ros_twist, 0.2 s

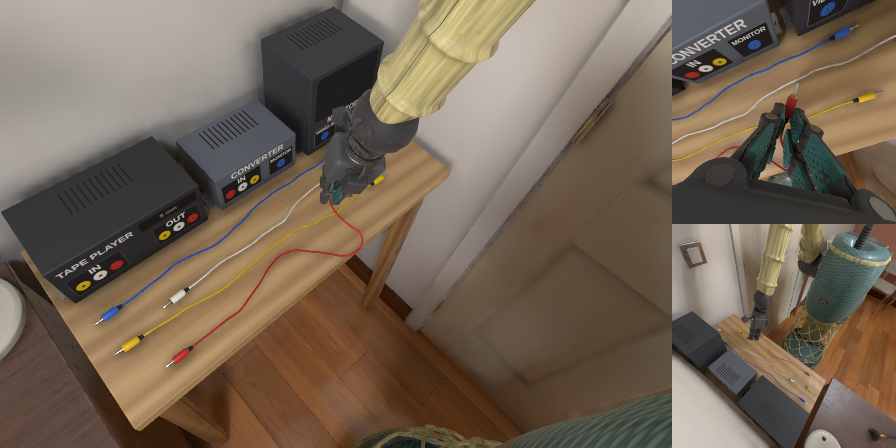R 624 -191 86, 32 1 -95, -59 -78 -20, 10. Camera 326 152 679, 34 -42 -84, -68 -73 9

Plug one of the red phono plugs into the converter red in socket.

twist: {linear: {x: 0.037, y: 0.126, z: -0.001}, angular: {x: -0.16, y: -0.03, z: 0.64}}
gripper: {position: 0.006}
